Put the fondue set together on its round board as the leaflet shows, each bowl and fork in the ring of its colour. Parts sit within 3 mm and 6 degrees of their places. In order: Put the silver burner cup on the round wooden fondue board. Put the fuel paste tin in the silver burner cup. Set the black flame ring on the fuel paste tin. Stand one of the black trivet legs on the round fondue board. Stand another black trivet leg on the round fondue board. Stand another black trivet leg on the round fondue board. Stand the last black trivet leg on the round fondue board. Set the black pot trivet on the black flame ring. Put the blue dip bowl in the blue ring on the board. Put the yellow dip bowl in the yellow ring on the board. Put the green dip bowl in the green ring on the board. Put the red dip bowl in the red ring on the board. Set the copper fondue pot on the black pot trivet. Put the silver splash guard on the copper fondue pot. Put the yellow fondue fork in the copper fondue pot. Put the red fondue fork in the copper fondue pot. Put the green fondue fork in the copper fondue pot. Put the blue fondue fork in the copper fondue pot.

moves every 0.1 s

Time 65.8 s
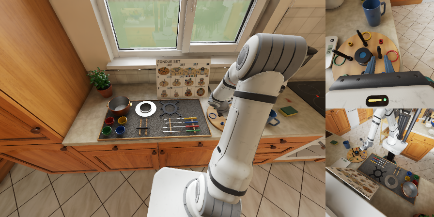C549 R610652362569573503504500400025e558533312

R451489497499500511500
R443499496499500517500
R439504495499500520500
R439505495499500520500
R438506495499500520500
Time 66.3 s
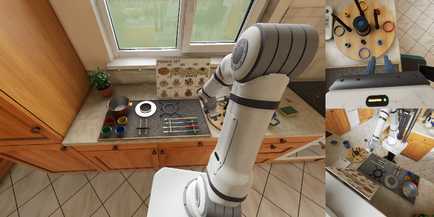C549 R580652360545589502505499400025e548526303

R438506496499500521500
R438505495499500521500
R438504495499500521500
R437503495499500520500
R437503496499501521500
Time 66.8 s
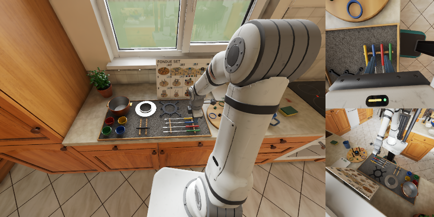C549 R547654357511599500505499400025e542524298

R437503496499501521500
R437503495499500521500
R437503495499500521500
R438502495499500521500
R438501495499500521500
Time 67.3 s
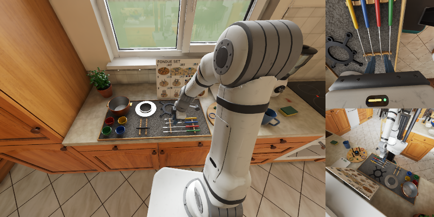C549 R515655354475597498504499400025e538524299

R437501495499500521500
R437501495499500521500
R438501495499500521500
R439500495499500521500
R440500495499500520500
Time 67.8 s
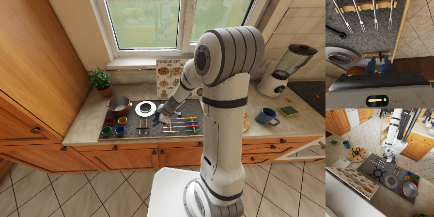C549 R483655352443582496505499400025e530528305

R445500496500500519500
R453502497500501516500
R472507498500501510500
R489512499
R498509500
